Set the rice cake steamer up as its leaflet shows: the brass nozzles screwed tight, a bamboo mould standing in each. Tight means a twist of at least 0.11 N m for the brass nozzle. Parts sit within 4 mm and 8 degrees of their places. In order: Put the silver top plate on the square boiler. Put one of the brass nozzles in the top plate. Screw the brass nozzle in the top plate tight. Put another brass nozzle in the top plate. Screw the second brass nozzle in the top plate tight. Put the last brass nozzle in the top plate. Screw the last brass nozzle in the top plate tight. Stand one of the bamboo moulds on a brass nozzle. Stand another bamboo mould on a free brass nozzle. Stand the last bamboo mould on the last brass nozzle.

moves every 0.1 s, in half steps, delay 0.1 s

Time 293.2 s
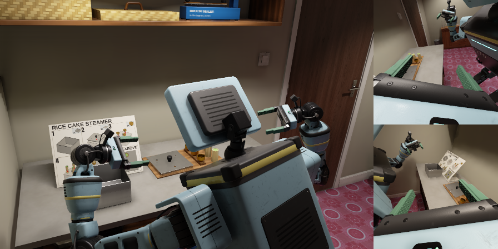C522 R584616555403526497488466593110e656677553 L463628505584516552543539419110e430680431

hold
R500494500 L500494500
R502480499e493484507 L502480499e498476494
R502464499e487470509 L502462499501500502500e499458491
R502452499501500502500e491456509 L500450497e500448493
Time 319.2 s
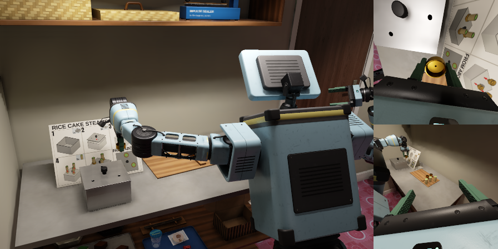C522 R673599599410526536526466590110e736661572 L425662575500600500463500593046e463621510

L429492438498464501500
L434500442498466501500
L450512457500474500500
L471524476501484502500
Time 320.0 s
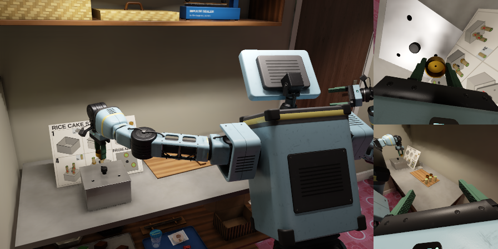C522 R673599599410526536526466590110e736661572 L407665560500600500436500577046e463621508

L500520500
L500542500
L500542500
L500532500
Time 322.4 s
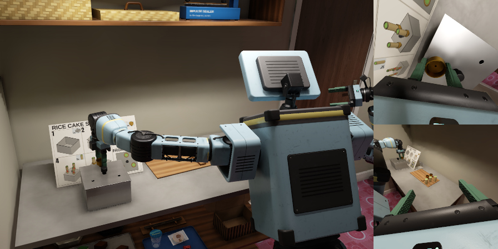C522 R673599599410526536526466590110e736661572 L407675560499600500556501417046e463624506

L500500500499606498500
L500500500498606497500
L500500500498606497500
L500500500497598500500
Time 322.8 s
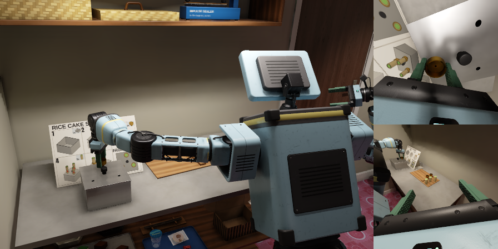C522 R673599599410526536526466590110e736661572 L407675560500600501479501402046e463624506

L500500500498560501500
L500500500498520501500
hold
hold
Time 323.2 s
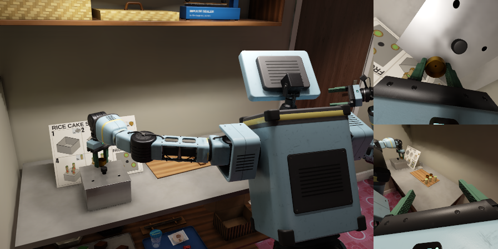C522 R673599599410526536526466590110e736661572 L407675560500600501445500417046e463624506

L500500500498498501510
L500500500498488501500
L500500500498450501500e498492501
L500500500500412500500
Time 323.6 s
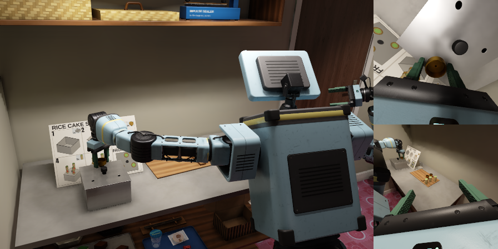C522 R673599599410526536526466590110e736661572 L407675560500600500453500412056e463624506

L500500500501396502500
L500502500500394500500
L500500500500392500500
L500500500500392500500
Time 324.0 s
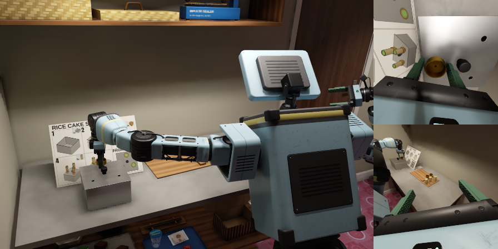C522 R673599599410526536526466590110e736661572 L407675560500600500529500404056e463624506

L500500500501394502500
L500500500500394503500
L500500500501392502500
L500500500500394500500
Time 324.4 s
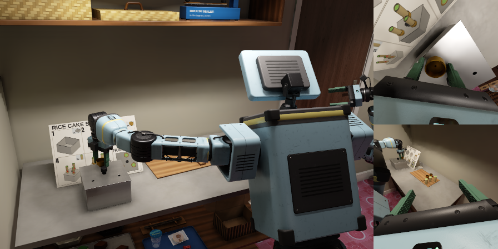C522 R673599599410526536526466590110e736661572 L407675560499600500589500455056e463624506

L500500500500394500500
L501500502501394502500e497494500
L499500498500392503500
L499500498500392500500
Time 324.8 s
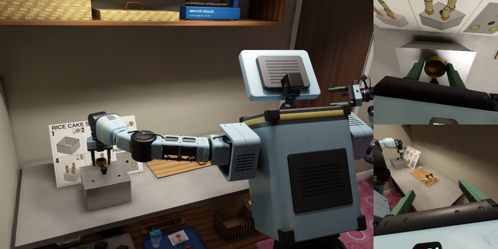C522 R673599599410526536526466590110e736661572 L407675560500600500594500535056e463624506

L500500500500394500500
L500500500501394502500
L501500502501394502500
L500500500500394500500
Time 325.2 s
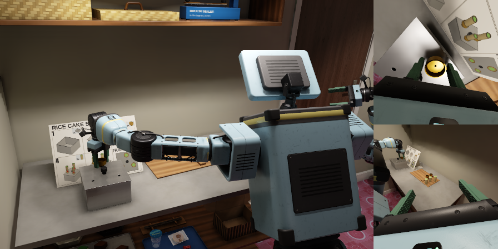C522 R673599599410526536526466590110e736661572 L407675560500600500539500592056e463624506

L500500500500392500500
L500500500498392501500
L500500500498394501500e500492497
L500500500501394502500
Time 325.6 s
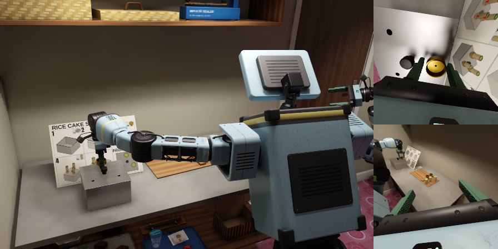C522 R673599599410526536526466590110e736661572 L407675560500600500469500595056e463624507

L499498498501392502500
L500500500500392500500
L501500502500394500500
L500500500500394500500
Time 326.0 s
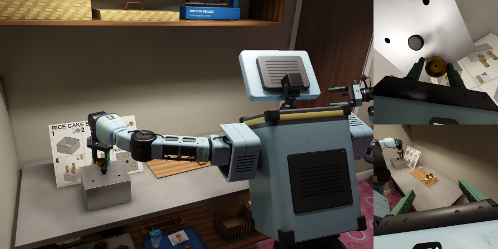C522 R673599599410526536526466590110e736661572 L407675560500600500406500533056e463624507

L500500500500394500500
L500500500500400500492
L500500500500440500500
L500500500500492500492
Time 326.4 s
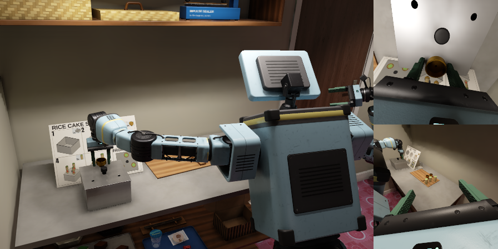C522 R673599599410526536526466590110e736661572 L407675560500600500408500460048e463624507

L500500500500548500492
L500500500500588500500
L500500500500604500492
L500500500500608500500
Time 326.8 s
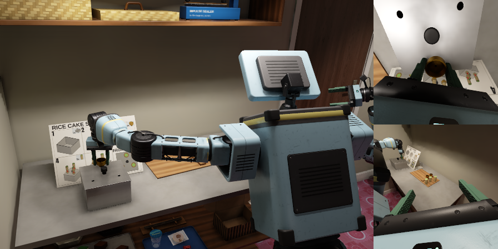C522 R673599599410526536526466590110e736661572 L407675560500600500400500492046e463624507

L500500500499608498500e500494500
L500500500499606498500
L500500500499606498500
L500500500499608498500
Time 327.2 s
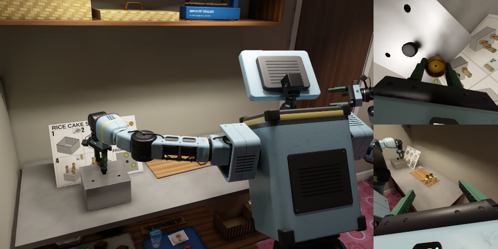C522 R673599599410526536526466590110e736661572 L407675560499600500433500575046e463624506

L500500500499606498500
L500500500499606498500
L500500500499606498500
L500500500497608500500
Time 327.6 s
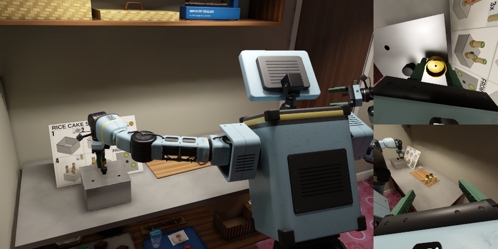C522 R673599599410526536526466590110e736661572 L407675560500600501509500600046e463624506

L500500500497608500500
L500500500497608500500e500496503
L500500500497606500500
L500500500500606500500
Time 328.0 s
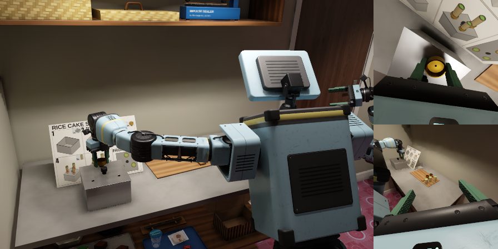C522 R673599599410526536526466590110e736661572 L407675560500600500579500562046e463624506

L500500500500608500500
L500500500499608498500
L501500502499606498500
L501500502499606498500
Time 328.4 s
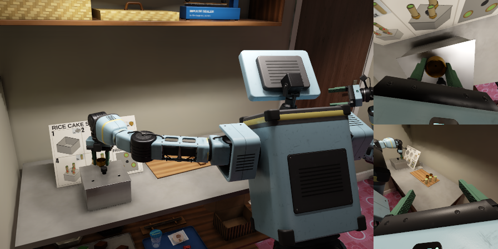C522 R673599599410526536526466590110e736661572 L407676560499600500599500485046e463624506

L501500502499608498500e500494500
L500500500499608498500
L500500500499608498500
L502500499499606498500
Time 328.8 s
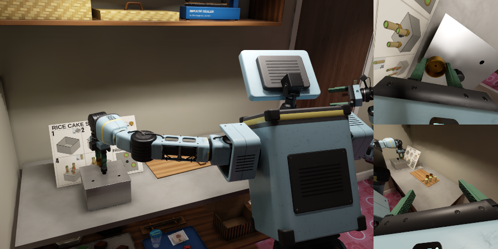C522 R673599599410526536526466590110e736661572 L407676560499600500556501417046e463624506

L503500500498606497500
L503500500498606497500
L500502500499608498500
L500500500497600500500
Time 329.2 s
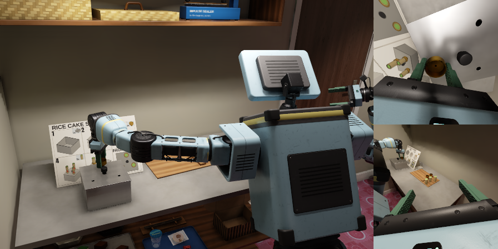C522 R673599599410526536526466590110e736661572 L407676560500600501478501402046e463624506

L500500500497562500500
hold
hold
hold
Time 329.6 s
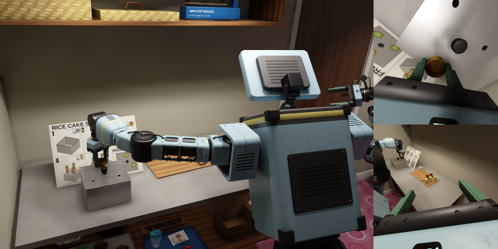C522 R673599599410526536526466590110e736661572 L407676560500600500444500417046e463624507

L500500500500496500510
L500500500500486500509
L500500500498450501500
L500500500498414501500e500494497
L500502500501396502500
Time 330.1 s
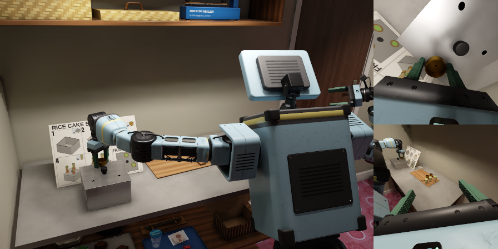C522 R673599599410526536526466590110e736661572 L407676560500600500459500409055e463624507

L500500500501392502500
L499500498500392500500
L500500500500394500500
L500500500500392500500
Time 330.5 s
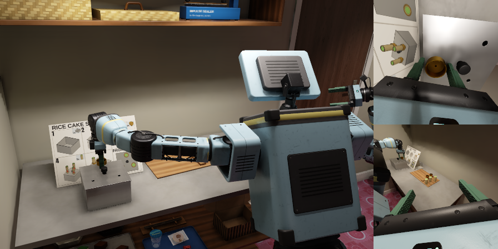C522 R673599599410526536526466590110e736661572 L407676560500600500528500404055e463624506

L500500500501392502500
L500500500500392503500
L500500500500392500500
L501500502500394500500e500494500
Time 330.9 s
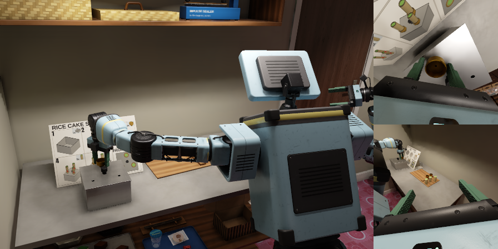C522 R673599599410526536526466590110e736661572 L407676560499600500593500464055e463624506

L500500500501394502500
L500500500501394502500
L500500500500392500500
L500500500498392501500
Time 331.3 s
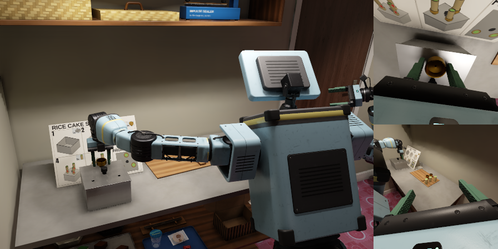C522 R673599599410526536526466590110e736661572 L407676560500600500590500543055e463624506

L500500500498392501500
L501500502501394502500
L500500500501392502500
L499500498500392500500
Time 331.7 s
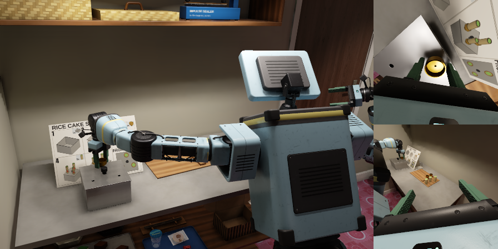C522 R673599599410526536526466590110e736661572 L408676560500600500530500596055e463624507

L500500500500394500500e500494500
L501500502501394502500
L500500500501392502500
L502502499498392501500
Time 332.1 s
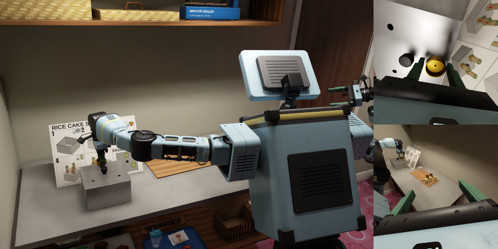C522 R673599599410526536526466590110e736661572 L408676560500600500450500587055e463624506

L500500500500392500500
L501500502500394500500
L500500500500394500500
L500500500501392502500
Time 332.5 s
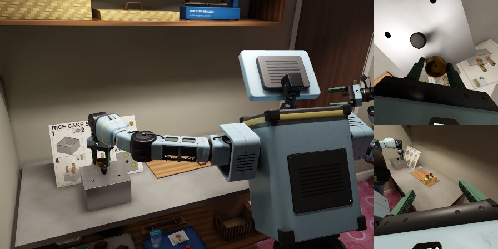C522 R673599599410526536526466590110e736661572 L408676560500600500406500533055e463624507

L500500500501400502492
L500500500500442500500
L500500500499492498492
L500500500499546498500e500492500
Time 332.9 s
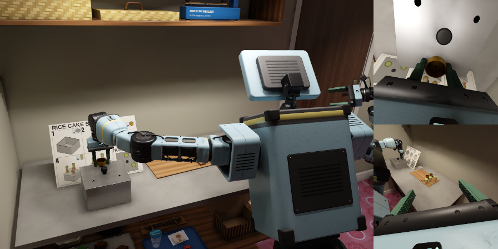C522 R673599599410526536526466590110e736661572 L408676560500600500409500458047e463625506

L501500502500588500492
L501500502500606500500
L500500500499608498500
L500500500499608498500
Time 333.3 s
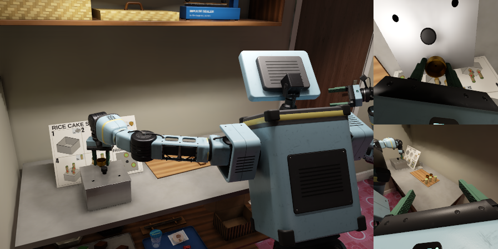C522 R673599599410526536526466590110e736661572 L408676560500600500401500511046e463624506

L500500500500606497500
L500500500500606497500
L500500500499608498500
L500500500499608498500
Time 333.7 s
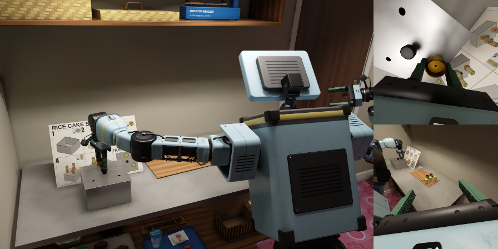C522 R673599599410526536526466590110e736661572 L408676560500600500440500580046e463624506

L500500500499606498500
L500500500497608500500e498494504
L500500500497608500500
L501500502497608500500
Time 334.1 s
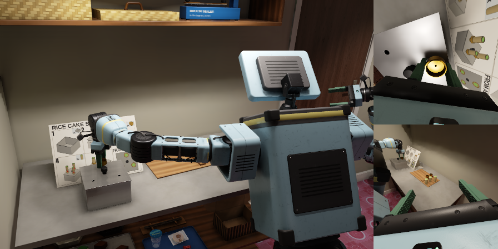C522 R673599599410526536526466590110e736661572 L408676560500600500518500598046e463624506

L501500502497606500500
L501500502497608500500
L501500502497608500500
L501500502499608498500
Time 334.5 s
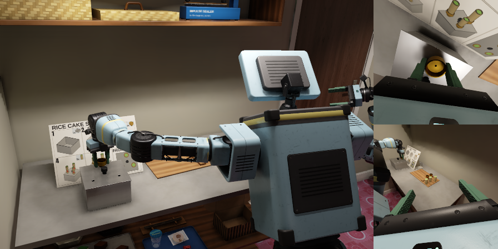C522 R673599599410526536526466590110e736661572 L408676560500600500584500554046e463624506

L501500502500606500500
L501500502500608500500
L501500502499608498500e500494500
L501500502499606498500
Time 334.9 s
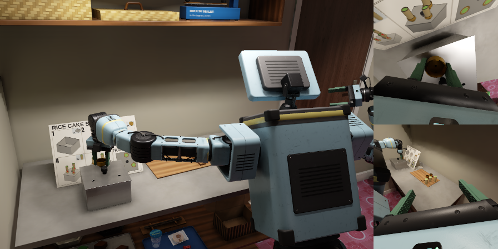C522 R673599599410526536526466590110e736661572 L408676560499600500597500475046e463624506

L501500502499606498500
L501500502499608498500
L501500502499608498500
L503500500498608497500
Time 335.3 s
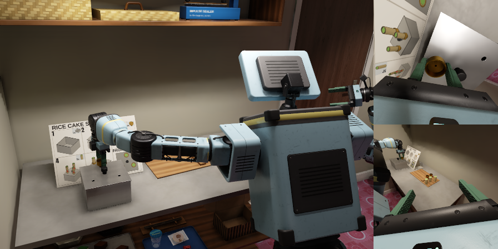C522 R673599599410526536526466590110e736661572 L407676560499600500557501418046e463624506

L503500500498608497500
L503500500498606497500
L503500500499598498500
L503500500499562498500
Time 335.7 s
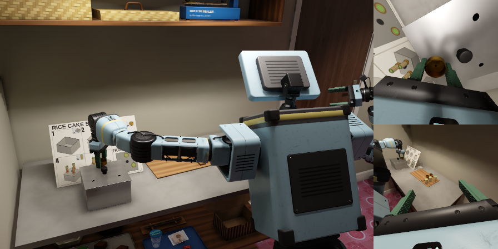C522 R673599599410526536526466590110e736661572 L407676560500600501468500405046e463624506

hold
hold
hold
L503500500498496501510
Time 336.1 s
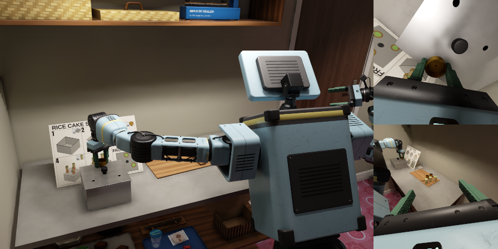C522 R673599599410526536526466590110e736661572 L407676560500600500444500417046e463624506

L503500500498486501500
L500500500500448500500
L499500498500410500500e498494501
L500500500500394500500
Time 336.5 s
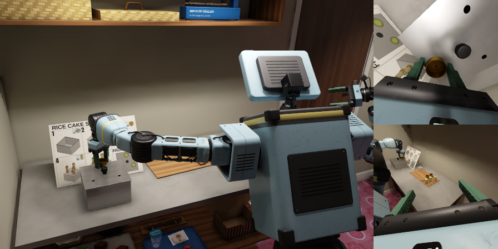C522 R673599599410526536526466590110e736661572 L408676560500600500468500405056e463625506

L500500500501392502500
L499502498498392501500
L500500500500390500500
L501500502501392502500
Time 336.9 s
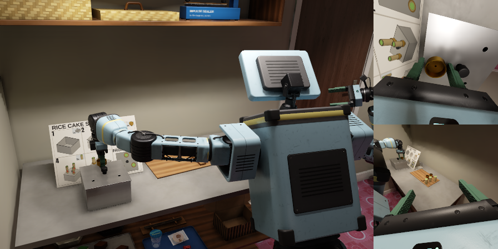C522 R673599599410526536526466590110e736661572 L408676560500600500548500412056e463624506

L499500498501392502500
L500500500501392502500
L500500500500392500500e500494500
L500500500500390500500
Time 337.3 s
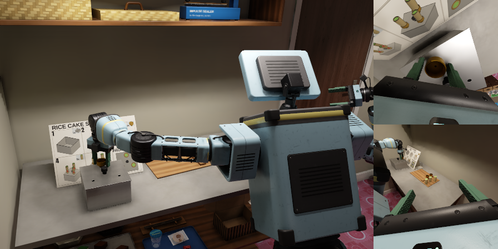C522 R673599599410526536526466590110e736661572 L408676560499600500594501466056e463625506

L500498500501390502500
L500500500498392501500
L500500500500392500500
L500500500501392502500
